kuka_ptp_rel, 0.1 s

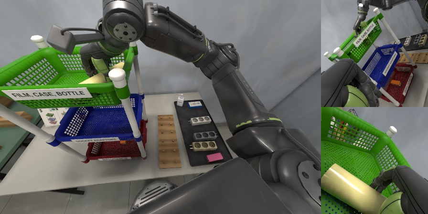R joints 98 23 -63 110 69 -85 52, 444 39 492, 15 14 -98, 80 56 21, 50, tips 15 12 125, 24 77 126, 6 77 126, -10 43 56, -22 42 51. L joints 112 114 -65 106 145 -102 -42, 198 423 500, 15 -27 -95, -48 82 -30, 0, tips 21 -44 80, 17 -48 124, 6 -44 74, -10 -40 66, -22 -39 59. Torso joints 463. Base. Head -22 48. Camera 95 -27 691, 62 -25 -74, -38 -93 0

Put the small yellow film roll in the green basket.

R: PTP_REL {A1 1.38, A2 -0.55, A3 0.85, A4 -1.63, A5 1.32, A6 -0.80, A7 -0.84}
R: GRIP(91.6)
R: SET_thumb({thumb_x 0.0, thumb_y -2.1, thumb_z 0.5})
R: SET_index({index_x -0.4, index_y 3.8, index_z 0.0})
R: SET_middle({middle_x 0.0, middle_y 3.8, middle_z 0.0})
R: SET_ring({ring_x 0.0, ring_y -0.3, ring_z 1.8})
